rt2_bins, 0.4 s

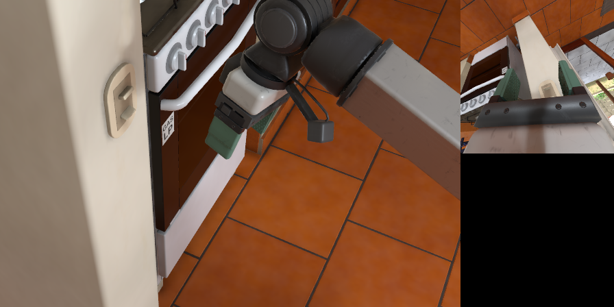R 989 -141 1052, 22 18 -96, 18 96 23, 70. Camera 763 423 1693, 25 -61 -75, -90 -43 5

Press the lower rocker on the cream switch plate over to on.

0 149 128 120 166 97 90 65
